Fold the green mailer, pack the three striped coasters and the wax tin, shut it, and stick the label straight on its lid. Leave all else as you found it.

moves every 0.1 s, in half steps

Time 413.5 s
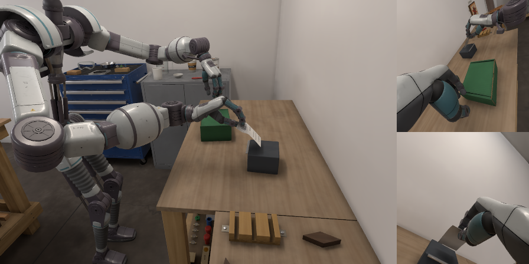C527 R528597458579557479556418485000t522550653i530566654m505567654e388574392 L508600560499600500439499579030t521467653i530417654m506417655e421565667

hold
R494486518500484500500 L496500501500498500500
R487474536500470500500 L492500499
R484466544500462500500 L492498499500498500500
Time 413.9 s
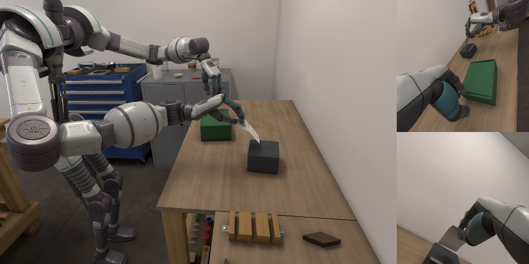C527 R527595461581557487557418491000t522550653i530566654m505567654e386572390 L507600560499600500438500579030t521467653i530417654m506417655e421565667

R482468545501462502500
R485472545501460502500e484464474
R486478544503460500500e487468477
R488486543503460500500
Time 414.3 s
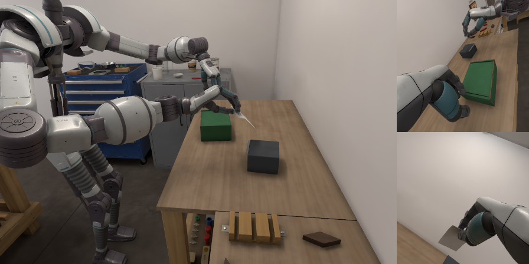C527 R524589472581558510557418506000t522550653i530566654m505567654e383565385 L506600560499600500438500578030t521467653i530417654m506417655e421565667

R488490543501460502500
R486492544501460502500
R486496544503460500500 L500500500
R488500543503460500500
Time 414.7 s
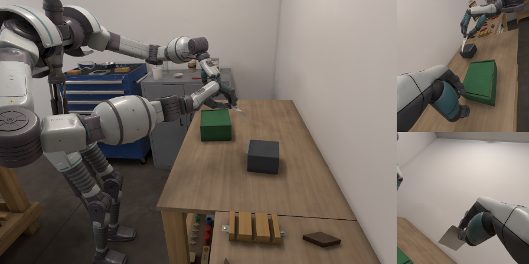C527 R521587482575558532554419521000t522550653i530566654m505567654e381565383 L506600560499600500438499578030t521467653i530417654m506417655e421566667

R488502543501460502500
R489504544501462502500
R489506544501462502500
R490508542501462502500e492612570
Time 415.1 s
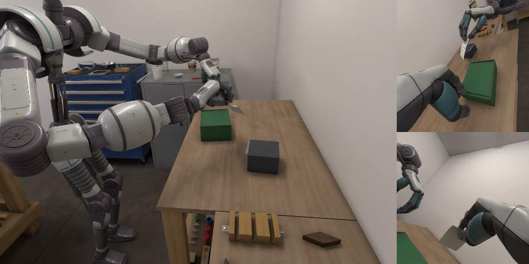C527 R518588492563558551547419535000t522550653i530566654m505567654e380578390 L506600560499600500438499578030t521467653i530417654m506417655e421566667

R490506539501462502500e503594572
R491508540501462502500
R491506543503462500500
R492506545503462500500
